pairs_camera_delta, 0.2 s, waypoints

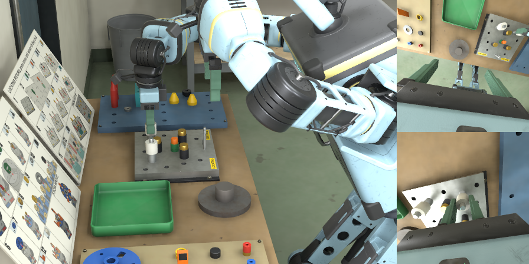R -127 -16 1756, 0 89 46, -9 -46 88, 29. L 30 -104 1436, 0 89 46, -9 -46 88, 110. Base. Camera 855, 0 -89 -46

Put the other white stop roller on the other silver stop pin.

R: position x=+0 y=+2 z=+1 grip=-29 | base forward=+0 left=+0 turn_left=+0.0
